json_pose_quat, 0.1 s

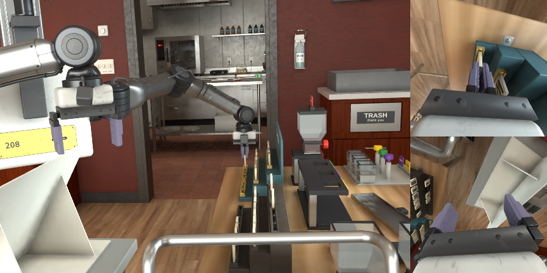R 552 45 358, 0 0 -100, 0 -100 0, 94. L -141 829 80, 0 0 -100, 57 82 0, 5. Base. Camera 1329 -110 508, -87 45 -19, 46 88 -5
{"right": {"position": [0.552, 0.045, 0.358], "rotation": [0.000, -1.000, 0.000, 0.000], "gripper": 0.094}, "left": {"position": [-0.141, 0.829, 0.080], "rotation": [0.001, 0.298, 0.955, 0.001], "gripper": 0.005}, "base": [0.000, 0.000, 0.000]}

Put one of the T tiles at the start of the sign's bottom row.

{"right": {"position": [0.552, 0.045, 0.357]}, "left": {"position": [-0.141, 0.829, 0.074], "gripper": 0.000}}
